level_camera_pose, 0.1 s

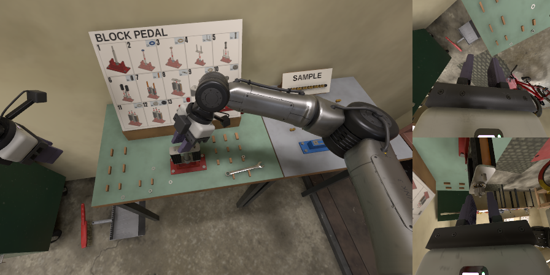R -67 444 236, -47 82 -32, 56 0 -83, 24. L -387 401 191, 9 99 15, 85 0 -53, 31. Base. Head -8 60. Camera 604, 0 87 50, 100 0 0
R483611309453582468556500417024 L403600298509599515585500447031 B500500500 E500500

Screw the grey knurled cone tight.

R484608310464584459576501436024
